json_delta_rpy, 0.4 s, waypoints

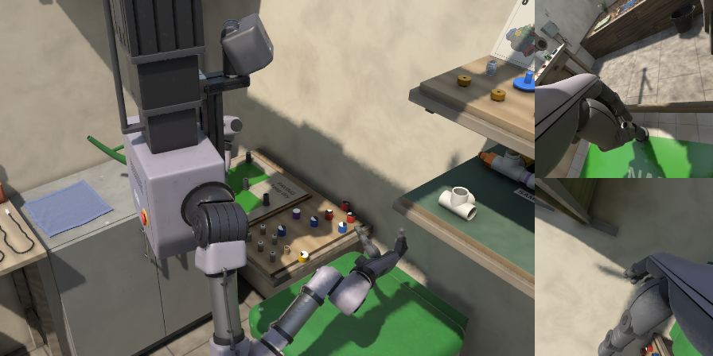R 479 -197 371, 36 91 21, 93 -32 -19, 96, tips 15 -12 123, 26 105 124, 5 106 125, -16 106 122, -40 102 103. L 273 538 98, 0 0 -100, 64 77 0, 8, tips 15 -35 124, 21 -59 125, 5 -57 125, -12 -43 56, -28 -40 51. Base. Camera -276 -1206 1385, 33 76 -57, 92 -40 0

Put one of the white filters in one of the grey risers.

{"right": {"position": {"x": 0.1, "y": 0.0, "z": 0.1}}, "left": {"position": {"x": 0.2, "y": 0.0, "z": -8.5}, "rotation": {"roll": 0.1, "pitch": 0.0, "yaw": -0.1}, "grip": 0.00, "thumb": {"thumb_x": 0.0, "thumb_y": -0.9, "thumb_z": -0.5}, "index": {"index_x": 0.0, "index_y": 0.0, "index_z": -0.5}, "middle": {"middle_x": 0.0, "middle_y": 0.1, "middle_z": -0.7}, "ring": {"ring_x": 0.2, "ring_y": 0.6, "ring_z": 0.5}, "little": {"little_x": 0.3, "little_y": 0.3, "little_z": 0.2}}}
